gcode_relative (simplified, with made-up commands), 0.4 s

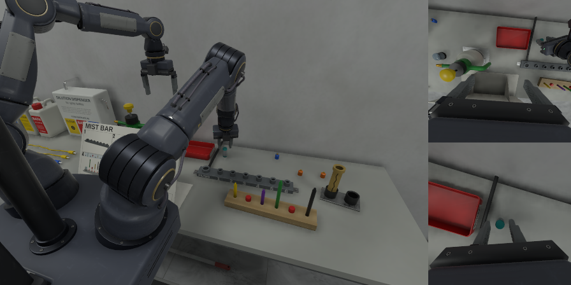R 636 -219 64, 26 10 -96, 37 -93 0, 41. L 514 6 349, 0 0 -100, 0 -100 0, 110. Base. Camera -203 -443 613, 81 27 -52, 30 -95 -3

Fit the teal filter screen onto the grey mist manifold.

T1 G91 G1 X0.5 Y0.3 Z-15.0
